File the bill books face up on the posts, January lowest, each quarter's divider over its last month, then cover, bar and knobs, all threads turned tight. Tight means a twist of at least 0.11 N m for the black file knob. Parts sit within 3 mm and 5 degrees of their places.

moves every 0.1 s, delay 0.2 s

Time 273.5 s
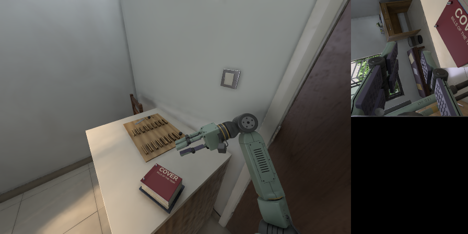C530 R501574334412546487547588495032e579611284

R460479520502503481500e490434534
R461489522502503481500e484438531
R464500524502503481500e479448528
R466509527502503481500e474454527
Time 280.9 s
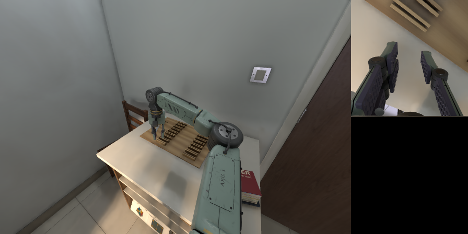C530 R475608385500600500600500501032e539564325

B526545482
B526543483
B525543483
B523540484
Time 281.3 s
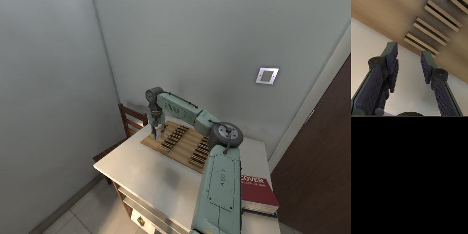C530 R475608385500600500600500501032e538564327

B522539484
B521536485
B519533487
B517530488
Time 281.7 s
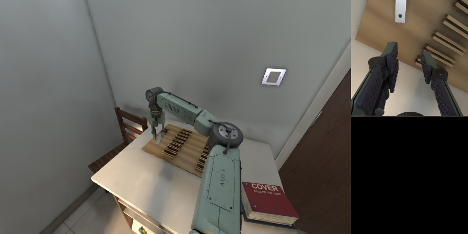C530 R475608385500600500600500501032e539564326

B514526490
B512522491
B510517493
B507512495
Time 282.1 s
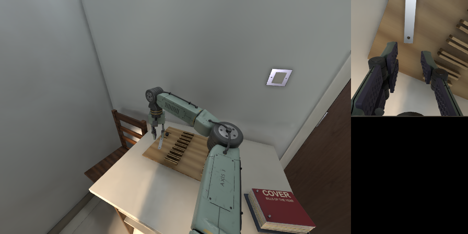C530 R475608385500600500600500501032e540564325

B505508497
hold
hold
hold
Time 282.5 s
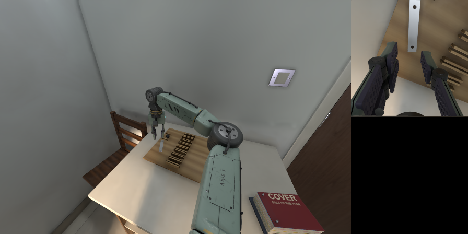C530 R475608385500600500600500501032e539564325

hold
hold
R502516505500501500500
R504530509500502500500
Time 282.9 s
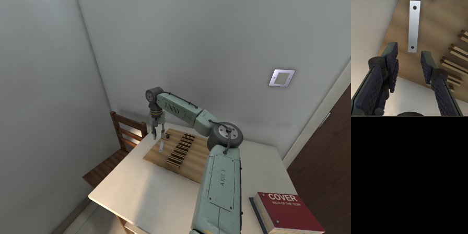C530 R475608385500600500600500501032e539564325

R505538510500502500500
R504536510500502500500e501516502
R503531506
R501525504
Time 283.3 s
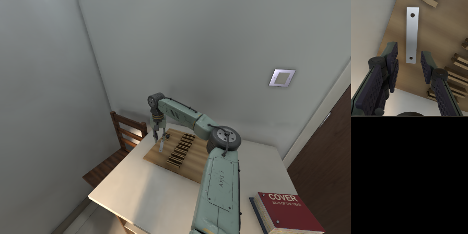C530 R476622389500600499600500498032e540572326

R500519501
R500513501
R500506500
hold
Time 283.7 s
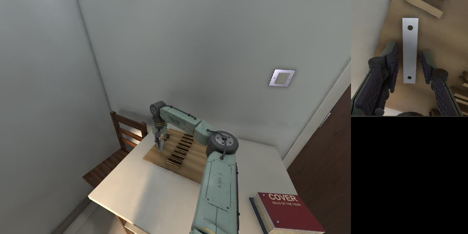C530 R477630390500600499600500498032e540576327

hold
R501504500500501500490
R501504500500501500490
R501504500500500500490
R500504500500500500490
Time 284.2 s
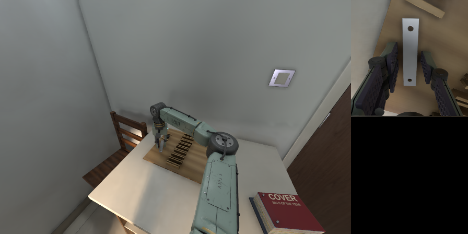C530 R477630390500600500600500497031e540576327

R500503500500500500476
hold
hold
hold
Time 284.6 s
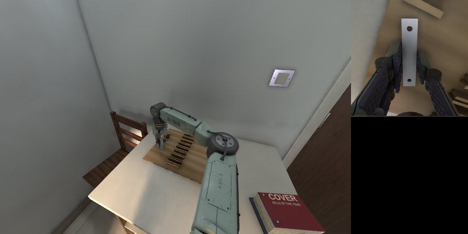C530 R477630390500600500600500497020e540576327

R500503500
hold
R500501500
R500491500
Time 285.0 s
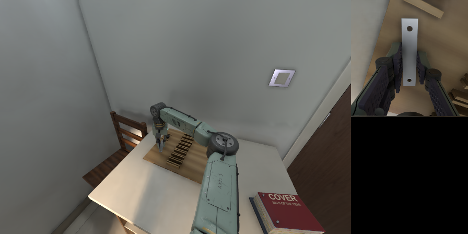C530 R477630390500600500600500497019e540576327

R501477499e499485499
R506463494
R514458488
R526465478
